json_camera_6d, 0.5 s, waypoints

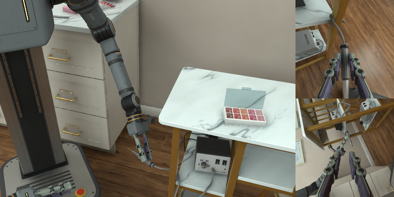R -268 295 946, 81 -13 57, -33 70 63, 20. L -6 233 1174, 28 94 -19, -69 6 -72, 18. Camera 881, 1 -83 -56
{"right": {"position": [-0.268, 0.295, 0.946], "rotation": [0.481, 0.702, -0.526, -0.333, 0.701, 0.631], "gripper": 0.020}, "left": {"position": [-0.006, 0.233, 1.174], "rotation": [0.661, -0.337, -0.671, -0.695, 0.064, -0.716], "gripper": 0.018}}

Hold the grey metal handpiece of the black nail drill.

{"right": {"position": [-0.238, 0.290, 0.967], "rotation": [0.481, 0.707, -0.519, -0.334, 0.695, 0.637], "gripper": 0.020}, "left": {"position": [-0.066, 0.277, 1.078], "rotation": [0.902, -0.427, -0.059, -0.107, -0.091, -0.990], "gripper": 0.000}}
